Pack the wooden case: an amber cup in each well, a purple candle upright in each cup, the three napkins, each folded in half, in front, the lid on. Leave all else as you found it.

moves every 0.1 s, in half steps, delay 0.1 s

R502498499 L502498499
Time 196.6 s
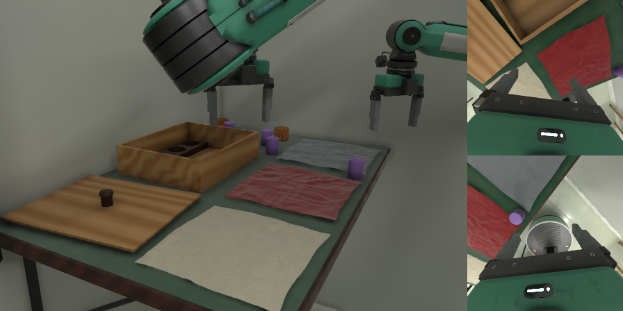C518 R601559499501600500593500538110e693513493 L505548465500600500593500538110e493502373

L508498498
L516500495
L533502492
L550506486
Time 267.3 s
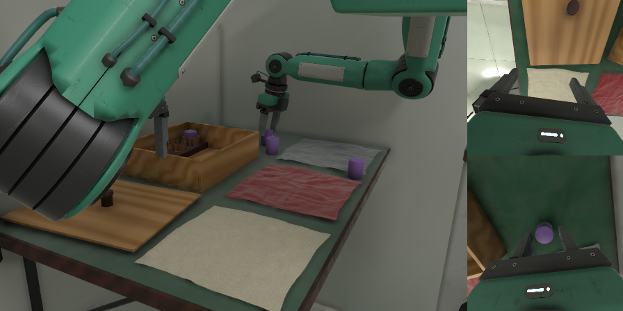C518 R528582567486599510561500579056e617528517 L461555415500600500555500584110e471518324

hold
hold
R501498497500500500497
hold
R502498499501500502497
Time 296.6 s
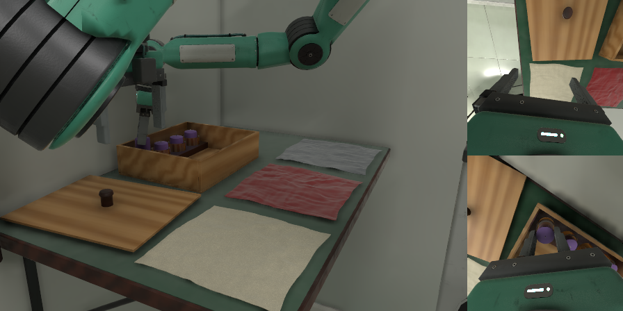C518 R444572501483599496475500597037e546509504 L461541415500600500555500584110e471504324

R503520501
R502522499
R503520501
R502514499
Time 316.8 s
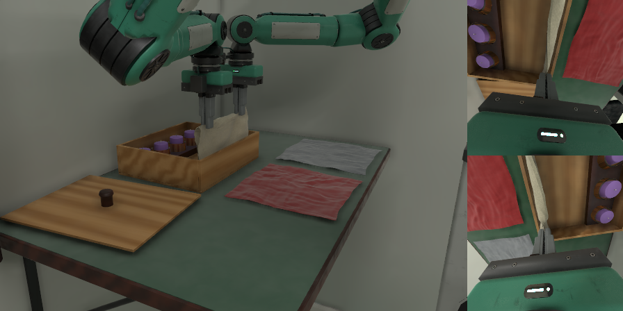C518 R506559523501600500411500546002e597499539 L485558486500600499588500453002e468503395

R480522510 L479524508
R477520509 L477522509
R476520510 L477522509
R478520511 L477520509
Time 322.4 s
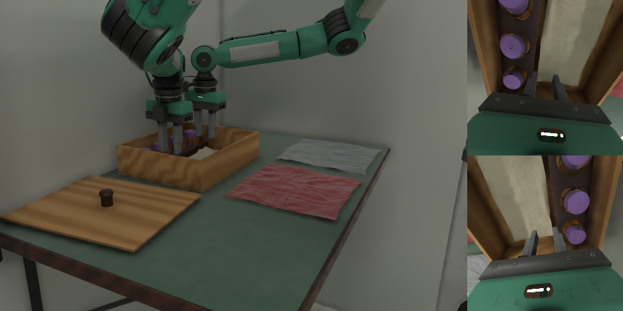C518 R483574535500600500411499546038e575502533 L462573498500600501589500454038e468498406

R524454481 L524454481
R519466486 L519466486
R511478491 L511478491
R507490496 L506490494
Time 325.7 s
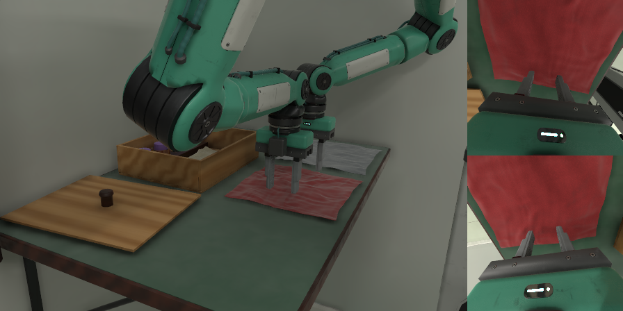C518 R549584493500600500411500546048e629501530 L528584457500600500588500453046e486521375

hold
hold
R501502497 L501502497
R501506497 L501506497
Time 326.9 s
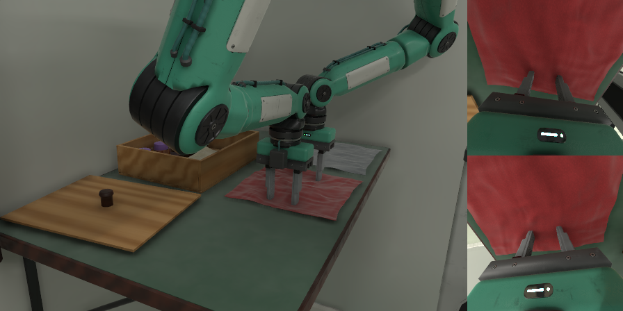C518 R549590493500600500412500547048e628503528 L528590457500600500589500453046e487521375

hold
L500500500
L500502500
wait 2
R499502498500500500492 L501504497500500500494
hold
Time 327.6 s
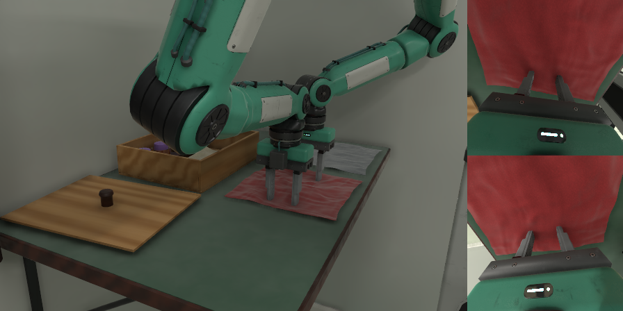C518 R549590493500600500412500547046e628503528 L528590457500600500589500453046e488521375

hold
hold
R500502500501500502496 L499504498500500500495
hold
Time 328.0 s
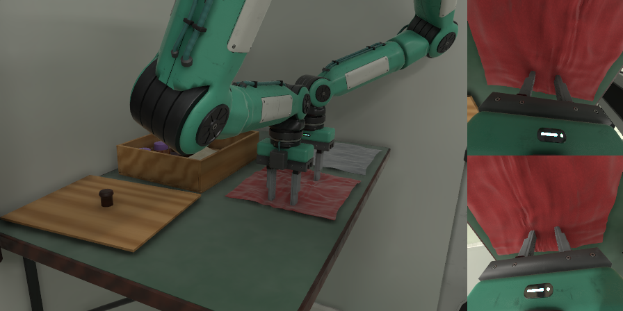C518 R549590493500600500412500547037e628503528 L528590457500600500589500453036e488521375

hold
hold
R500502500500500500494 L501504497500500500494
hold
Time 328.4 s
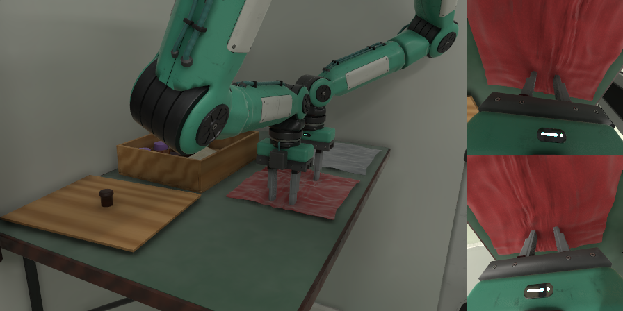C518 R549590493500600500412501547031e628503528 L528590457500600500589500454031e488521375

hold
hold
R500502500501500502495 L501504497500500500495
hold
hold
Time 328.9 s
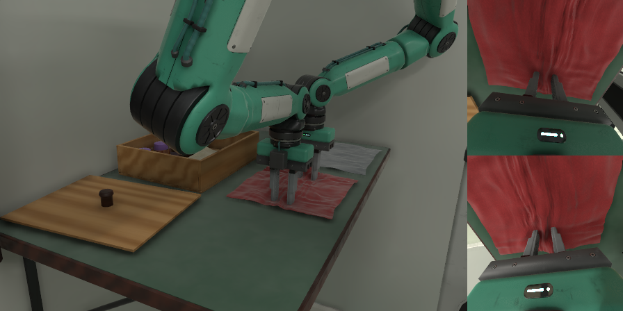C518 R549590493500600500412500547026e628503528 L528590457500600500589500453026e488521375

hold
R500502500500500500495 L501504497500500500494
hold
hold
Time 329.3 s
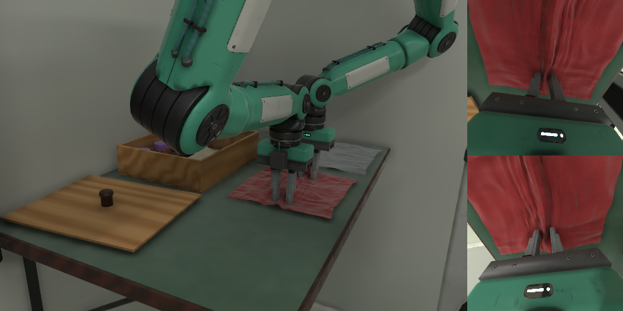C518 R549590493500600499412501547021e628503528 L528590457500600500589500453021e488521375

hold
R500502500503500501494 L501504497500500500495
hold
hold
hold
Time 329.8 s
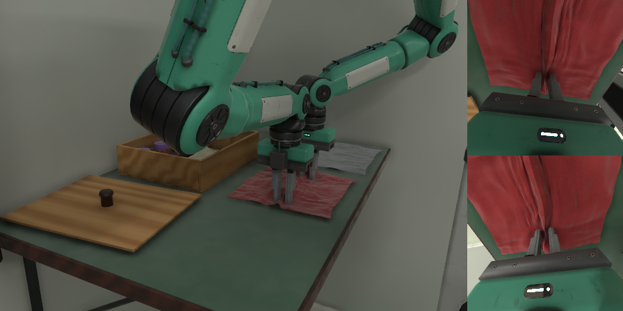C518 R549590493500600500412500547016e628503528 L528590457500600500588500453016e488521375

R500502500500500500492 L499504498500500500492
R500502500500500500492 L499504498500500500492
R500502500500500500495 L501504497500500500495
hold
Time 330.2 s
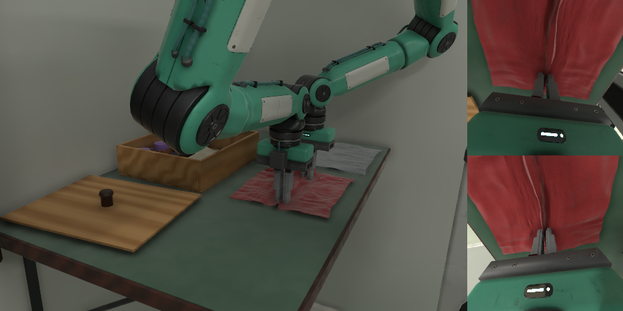C518 R549590493500600500412500547004e628503528 L528590457500600500589500453002e488521375

hold
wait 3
R502498499 L501498497
R502492499501500502500 L501494497
R501482497 L501482497
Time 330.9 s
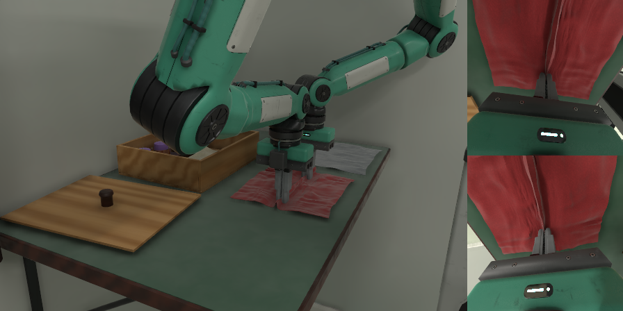C518 R549590493500600500412500547002e628502528 L528590457500600500588500453002e487521375

R501472497 L501472497
R499464498500498500500 L500464496500498500500
R499462498 L500460496
R498458497 L498458497
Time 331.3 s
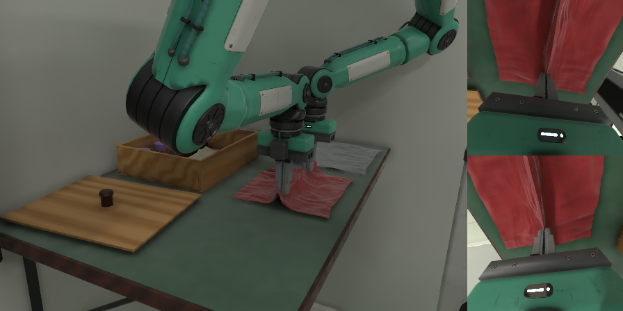C518 R549583493500600500411500546002e629500530 L528583457500600500589500454002e486521375

R498454497 L498456497
R498452497 L497454495
R498452497 L497452495e483490506
R496450498 L495450496
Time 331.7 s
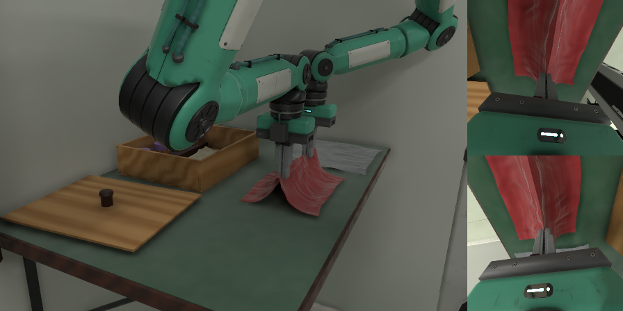C518 R548573493500600500411500546002e629498532 L527573457500600500589500454002e483519375

R493450497 L493450497
R487452498 L487452498
R480452503 L479452501
R468456505 L470454504
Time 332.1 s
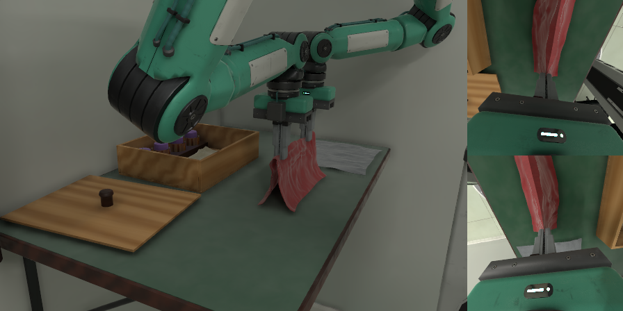C518 R545563493500600500411500546002e627496535 L525562457500600500589500454002e480517376

R460458508 L461458509
R454460514 L454460514
R454462516 L454460516
R451462520 L454462521
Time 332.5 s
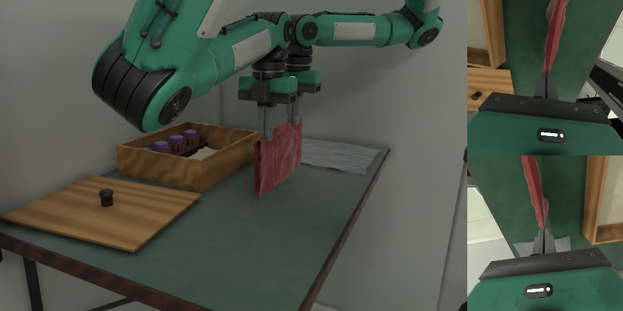C518 R536555496500600500411500546002e619498536 L516554460500600500589500454002e475514378

R453464526 L455464525500500500500
R456464531 L454466533
R458466535 L456466536
R456466539 L456466539
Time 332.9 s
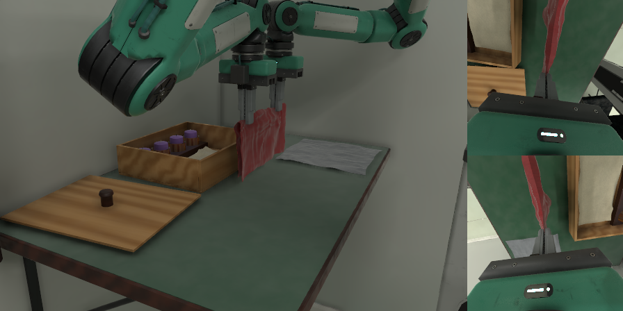C518 R526547503500600500411500546002e611497539 L506546467500600500589500454002e470510383

R455466537e463498508 L456466539
R456468536e464500506 L456470536
R458474535503500501500 L460474534
R461480533 L461480533
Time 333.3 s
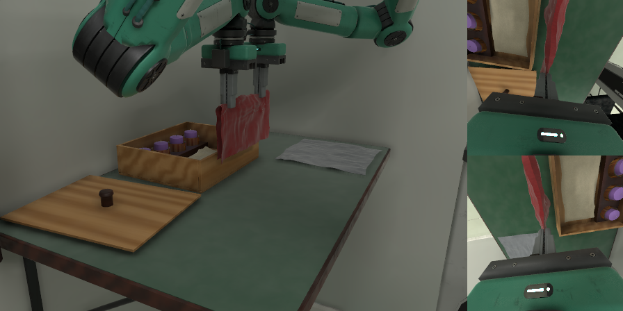C518 R516541511500600500411500546002e604497541 L496540475500600500589500454002e467505390

R466486532 L463486532
R468492531 L466492532
R468494529 L469496530
R471496525 L472498527
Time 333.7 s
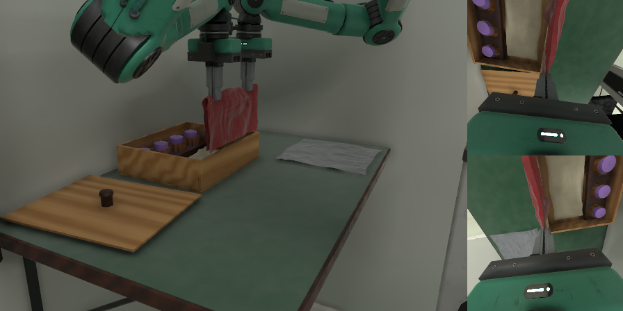C518 R509540519500600500411500546002e598496542 L489538483500600500589500454002e465501395

R474498523 L475498520
R482498516 L482496513
R490496506 L489496509
hold
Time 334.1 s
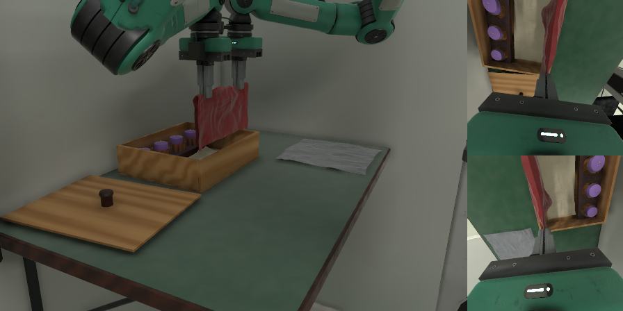C518 R505539523500600501411499546002e595495542 L484538487500600500589500454002e464499397

R501498497
hold
hold
hold
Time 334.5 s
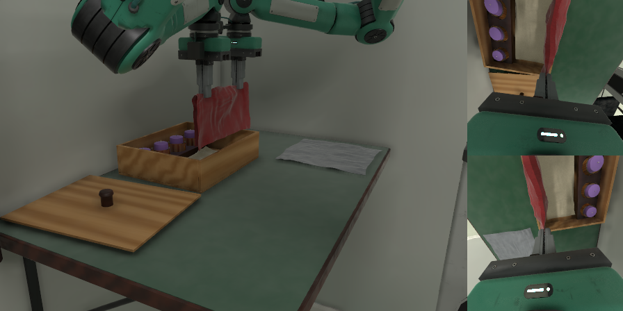C518 R505539523500600501411499546002e594495542 L484538487500600500589500454002e464499397

hold
hold
hold
hold
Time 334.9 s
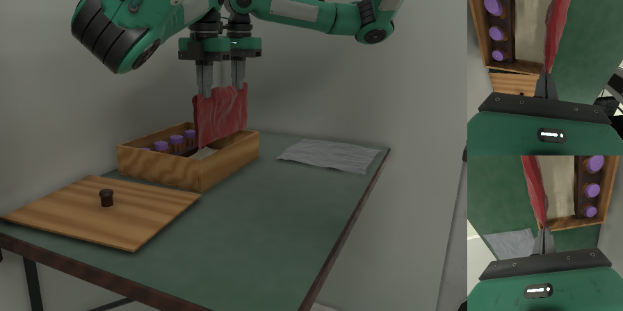C518 R505539523500600501411499546002e594495542 L484538487500600500589500454002e464499397

hold
hold
hold
hold
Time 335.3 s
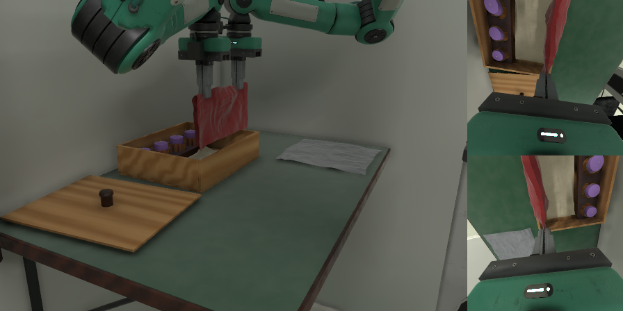C518 R505539523500600501411499546002e594495542 L484538487500600500589500454002e464499397

hold
hold
hold
hold
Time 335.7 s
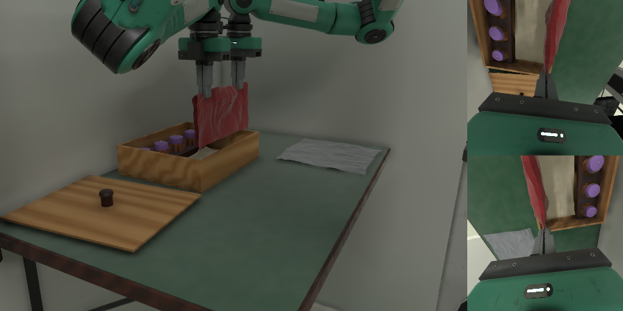C518 R505539523500600501411499546002e594495542 L484538487500600500589500454002e464499397

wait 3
R501504497 L501506497
R501514497 L501514497
R501528497 L501528497
R501538497498500501500 L500540496
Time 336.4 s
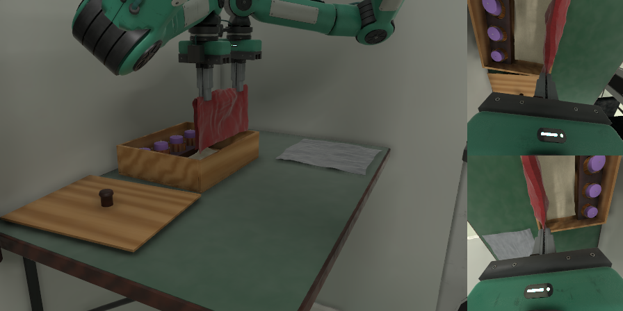C518 R505543523500600501411499546002e595496542 L484542487500600500589500454002e465500397

R504544495 L504546495
R506544494500500500500 L508546493
R507542496 L508542493
R504540495 L504538495
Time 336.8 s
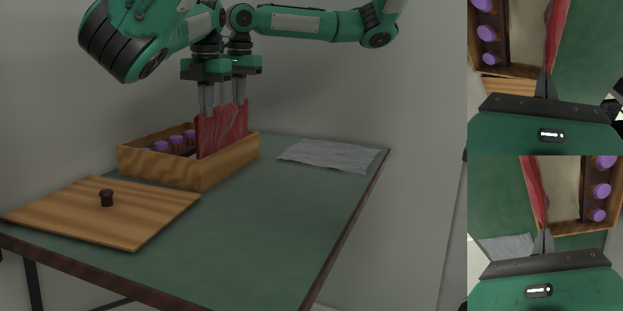C518 R506554522500600500411500546002e597498540 L485553486500600500589500454002e467503395

R497534499 L497532499
R489528502 L490528503
R484522508 L483524506
R479520508 L479522508
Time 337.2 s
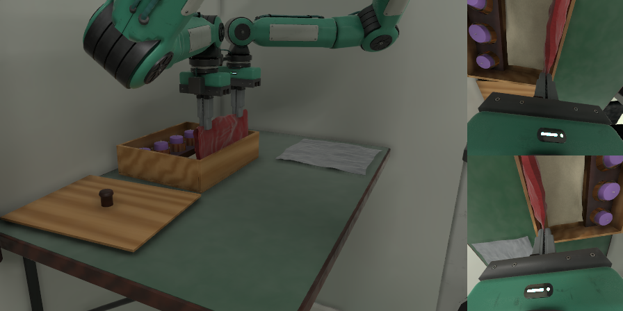C518 R504560523500600500411500546002e595500538 L483558487500600500589500454002e469504395

R477520509 L477520509
R479520508 L478520511
R479520508 L479522508
R480520510 L479522508
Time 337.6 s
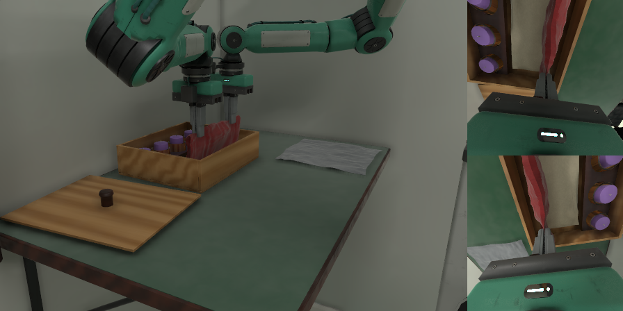C518 R499565526500600500411500546002e591501536 L478564489500600500589500454002e469504397

R480520510 L482520509
R481518507 L482518509
R487512506 L487512506
R492506502 L491506501
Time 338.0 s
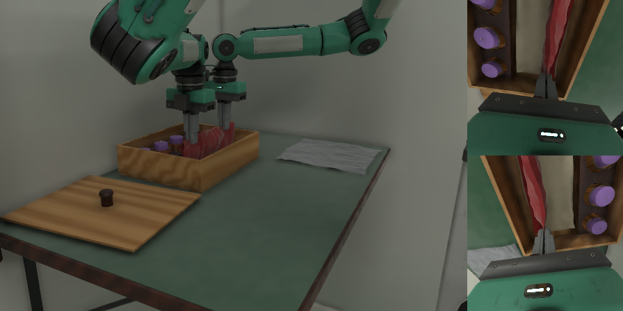C518 R495569528500600500411500546002e587502535 L474568492500600500589500454002e470503399

hold
R499498498 L499500498
hold
hold
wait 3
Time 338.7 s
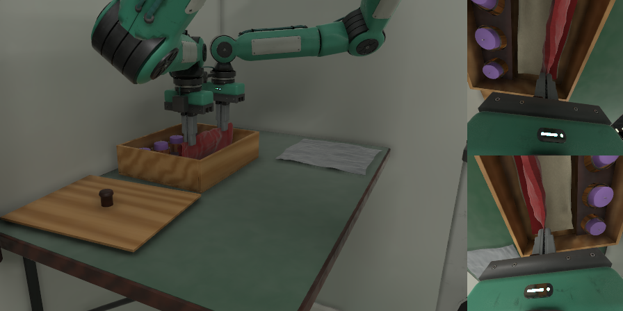C518 R494569528500600500411500546002e586502535 L474568492500600500589500454002e470503399

R497502499 L497500499
R494506501 L491506501
R486512504 L486512504500502500500
R481518507 L482518509
R479522508 L478522511
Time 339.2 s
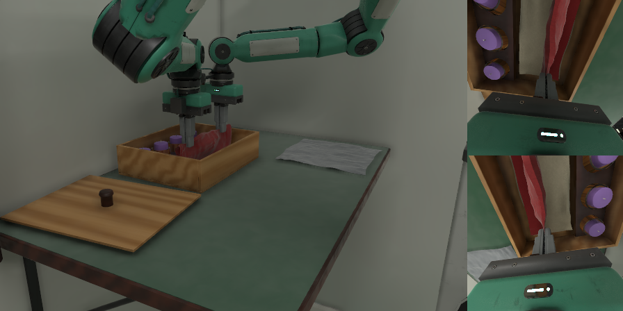C518 R492572529500600500411500546002e583503534 L472571493500600500588500453002e470502401

R479522508 L478522511
R478522511 L479522508501500502500
R477522509 L479522508
R479522508 L480520510
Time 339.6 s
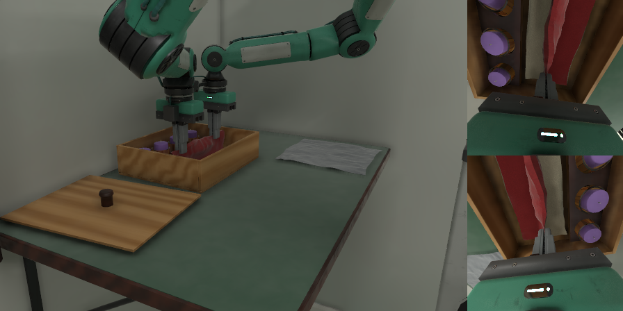C518 R487577532500600500411500546002e578504532 L467576495500600500588500453002e472501405

R483520506 L482518509
R484518508 L484518508
R485518507 L485518507
R485516507 L484518505
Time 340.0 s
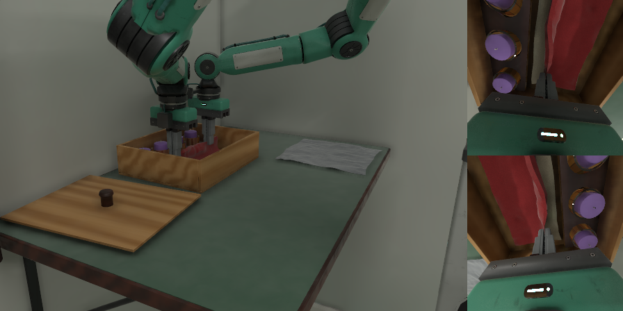C518 R483582534500600500411500546002e573504530 L463580498500600500588500453002e474500409

R487516506 L486516504
R490512503 L490510503
R493506500 L494506501
R497500499 L497502499
